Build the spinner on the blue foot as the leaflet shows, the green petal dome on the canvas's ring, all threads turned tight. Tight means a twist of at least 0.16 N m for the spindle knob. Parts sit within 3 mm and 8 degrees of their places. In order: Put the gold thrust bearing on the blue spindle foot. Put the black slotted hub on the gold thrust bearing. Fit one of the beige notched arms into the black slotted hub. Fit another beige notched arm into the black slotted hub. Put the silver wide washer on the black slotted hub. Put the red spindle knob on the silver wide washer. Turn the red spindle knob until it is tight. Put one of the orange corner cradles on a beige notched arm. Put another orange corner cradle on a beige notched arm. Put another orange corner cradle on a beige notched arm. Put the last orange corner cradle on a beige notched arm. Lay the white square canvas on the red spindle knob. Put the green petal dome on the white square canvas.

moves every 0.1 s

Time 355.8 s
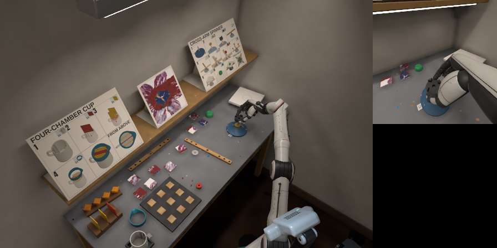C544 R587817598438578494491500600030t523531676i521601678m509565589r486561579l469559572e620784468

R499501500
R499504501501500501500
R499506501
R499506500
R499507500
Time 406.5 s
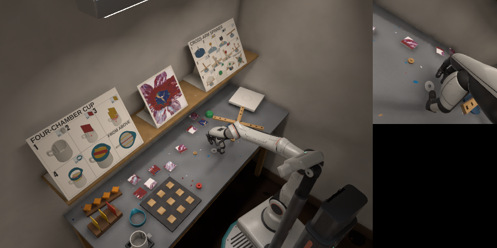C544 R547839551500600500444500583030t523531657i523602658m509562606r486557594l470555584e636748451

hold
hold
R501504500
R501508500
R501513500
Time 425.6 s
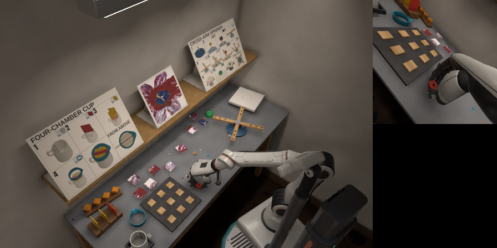C544 R522841484500600500405500532023t522543676i533588678m509587678r486557586l471556578e651750450

Rr500501496l500501497
Rt502519495m500490496r499501496l500501497
R501494500t502520495i498490497r499501497l500501497
R501489501t502521494r499502498
R501485502i498489497r500502498l500501498
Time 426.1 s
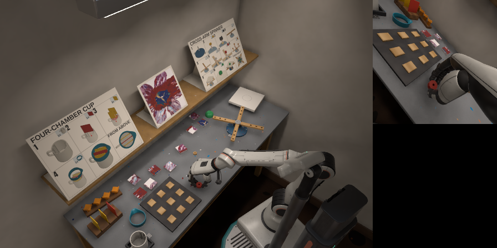C544 R522838484500600500405500532023t522543676i534588678m509586677r486559581l469558573e652750450

R502483504t502521494l500501499
R505477509500499500500t502522493m500490496r500502499
R509472515500498500500i497488496r499502499
R514463524500498500500t502524493m500489496
R518458531500497499500i497487496
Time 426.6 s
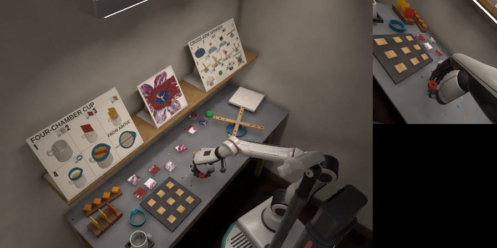C544 R527823492499600500405499530022t522543676i534588678m509587678r485561579l469559572e655751447

R522459539500495499500t502524492
R526467546500494499500
R529478552500493499500
R532487556500492499500
R534494559500492499500
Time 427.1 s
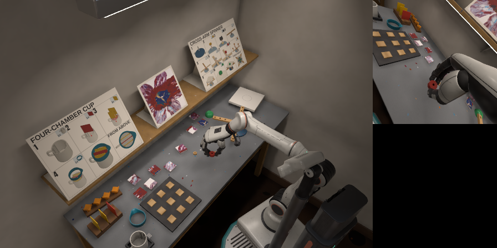C544 R542809519499600500401499517022t522544676i534588678m509587678r485561579l469559572e646750442

R535499560500492499500
R535501561500491498500
R535502561500490498500
R535502561500489498500
R535502560500488499500
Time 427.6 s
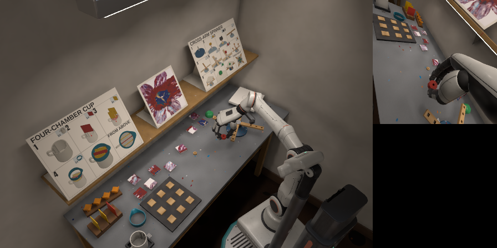C544 R560809551499600499400499497022t522544676i534588678m509587678r485561579l469559572e631747459

R535502561500488499500
R537504563500488498500
R535508560500488498500
R534511557500489498500
R532514554500490499500
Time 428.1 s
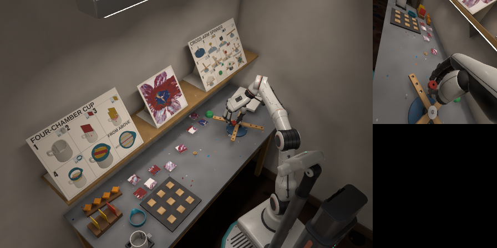C544 R578812584499600499403499475022t522544676i534588678m509587678r485561579l469559572e626756493

R530517550500492499500
R524516540500494498500
R514511524501496498500
R507507511501498499500
hold
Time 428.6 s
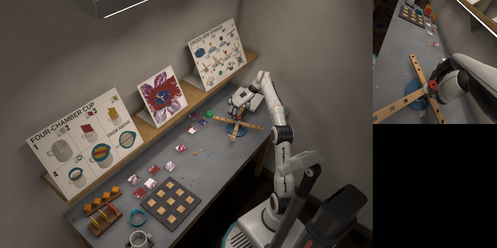C544 R586817599499600499406499467022t522544676i534588678m509587678r485561579l469559572e627769514

hold
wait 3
R500499499
hold
hold
R501501499500500501500
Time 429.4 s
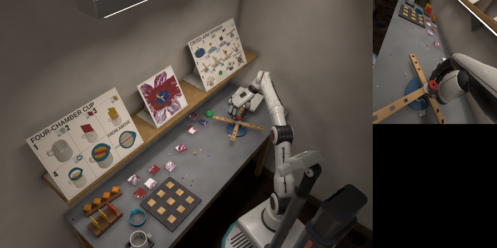C544 R586818599500600500406500467022t522544676i534588678m509587678r485561579l469559572e627769514

R501503500499500502500
R501504500
R501504499
R501504498
R500504499
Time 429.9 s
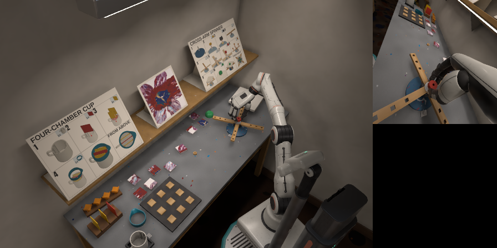C544 R587821599498600499406498467022t522544676i534588678m509587678r485561579l469559572e628769514

R500503500
R500502499t502523493i498486495
hold
R500500499
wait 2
R500500499500510500500
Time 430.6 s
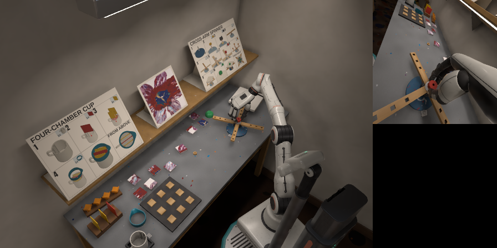C544 R587822599498600499406498467022t522543676i534587678m509587678r485561579l469559572e628769514

R500500499500521500500
R501500499501530500500
R501500499501534500500
R501500499502536501500
R501499499502537501500
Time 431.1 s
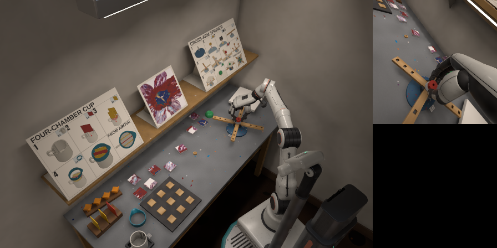C544 R587822599498600499402498521022t521543676i534587678m509586678r485561579l469559572e630757496

R500500498502537500500
R500500499502536500500
R500499499502533500500
R500500499502531500500
R500500499502528500500
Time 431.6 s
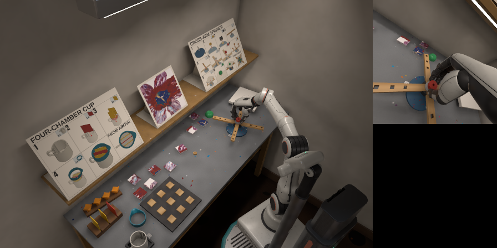C544 R587822599498600500435498576022t521543676i534587677m509586678r485561579l469559572e630750476

R500500499501526500500
R500500499501525499500
R500500499501525499500
R500500499501525499500t504524492
R500500500501518500500
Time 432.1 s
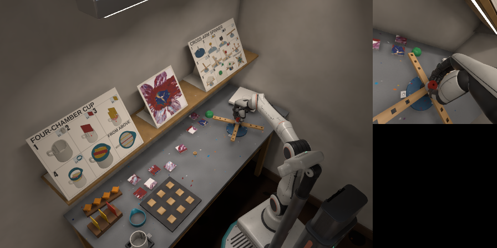C544 R587822599498600502477498597022t520543676i534587677m509586678r485561579l469559572e629748468

hold
hold
R500499500500500499500t504523494
Rt502511497i498494498m500495498
Rt500499500i500501500m500499500
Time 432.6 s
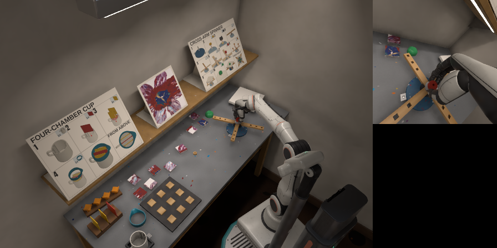C544 R587822599499600502484498599022t521543676i534587677m509586678r485561579l469559572e629748468

Rm500501500
Rt500499500i500502500m500502500
R500500499t500499500i500502500m500503500
Rt500497500i500503500m500504500
Rt501491500i500510500m500512500r500499502l500499502
Rt501490500i499511500m500514500r500497509l501497508
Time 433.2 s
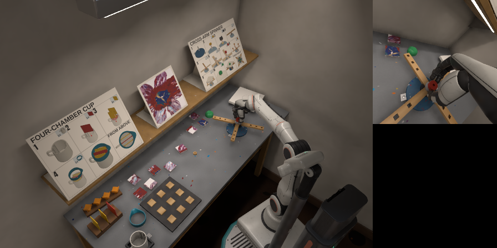C544 R587822599499600502484498599035t520537676i535593678m509594678r485560580l469559572e629748468

Rt501494500m500509500r501498506l500498505
Rr500499503l501498508
Ri500501500r500500503l501499506
hold
R493499505500495500500r500500503
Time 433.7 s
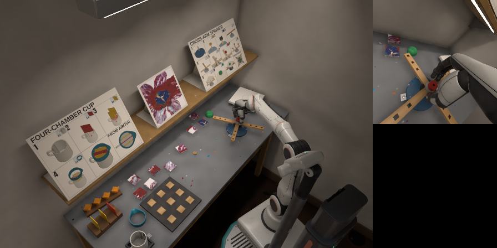C544 R587822599499600502483498599050t521530676i534602678m509603678r486558589l469556584e629748468

R482499513500486500500r500500503l501500501
R479500516500480500500r500500503
R483500515500480501500r500500503
R489500515500480501500t499506500r500499502
R495500515501479501500t497508499
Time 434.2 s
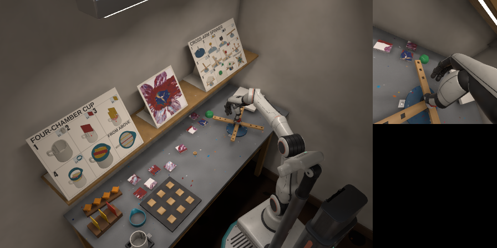C544 R577822607499600501449499586053t527528677i534602678m509603678r486557593l470556585e626751479

R503500514501479501500t494509499
R510500511501479501500t491506499
R515500504500479501500t488500500
R517501496500478501500t490494501
R514501488500478501500t494490501
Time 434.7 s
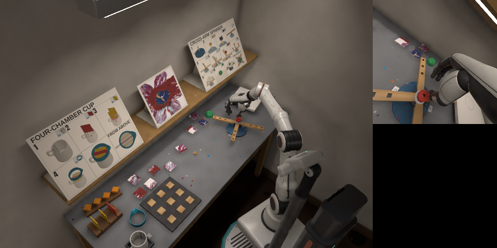C544 R582822609499600501420498560043t516538675i534602678m509603678r486557594l470556585e627754490

R510501482499479501500t499489501
R504500478499480500500t501492501
R499500477499479500500t503495501
R492499477498479500500t505497501
R487500480498480500500t507500501
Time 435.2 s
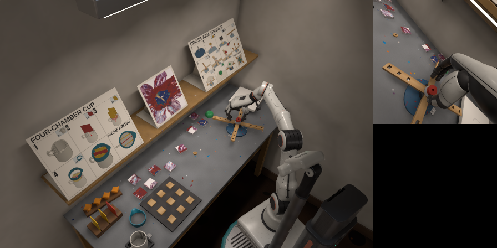C544 R582822599498600501404498528056t515525677i534602678m509603678r486557594l470556585e629755492

R483500485498480500500t508503500
R481500491498480500500t507508500
R482500498498479500500t503512499
R485500505498479500500t498515498
R491500510499479500500t493516498
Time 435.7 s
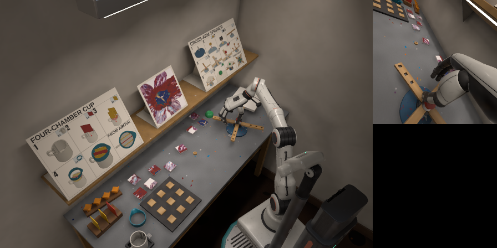C544 R573822595498600499401498486048t534532676i534602678m509603678r486557594l470556585e625761503

R499500514499479500500t491510499
R508501514499484500500t488501500
R514503512499491500500t489495501
R518502507499496499500t491490501
R519501501t496488502
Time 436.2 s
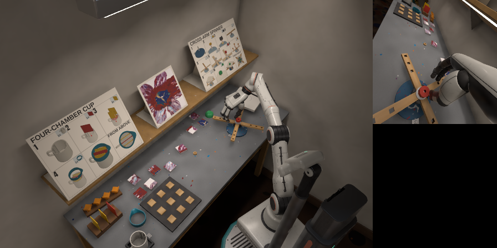C544 R578822601499600498406498466042t516539675i534602678m509603678r486557594l470556585e624772517

R517501494t500488501
R514499488t503490501
R508499484t505493501
R502499482t507498501
R495499483500500500500t506502501
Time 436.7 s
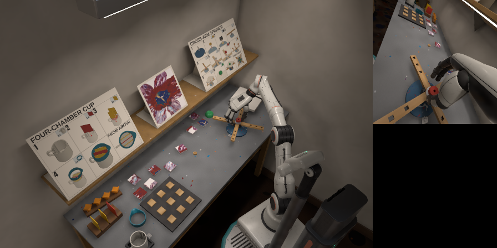C544 R583822595499600498406499467057t518523677i534602678m509603678r486557594l470556585e626766510

R489499486t505504500
R485499491t504507500
R482499497t502510499
R482499503t498513499
R483499510t494515498
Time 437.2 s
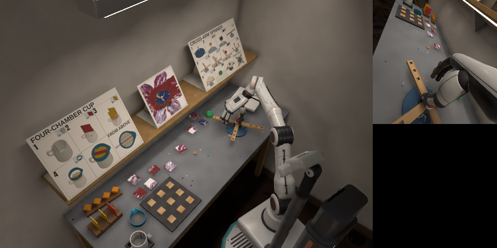C544 R576822592499600498405499468052t533528677i534602678m509603678r486557594l470556585e624764508

R488500516t491514498
R497501519t488504499
R506502518t488498500
R512501515t489493501
R517501509t493490502
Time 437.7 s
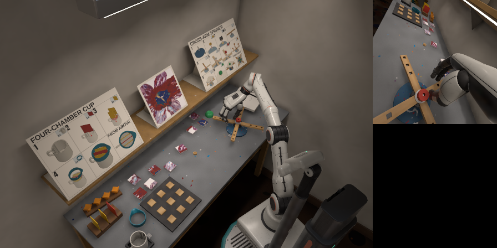C544 R576822601499600498406498467042t516539675i534602678m509603678r486557594l470556585e623772517

R519500503t498489502
R520499497t501492501
R524499493t503494501
R520500493t505498500
R509499497t504501500
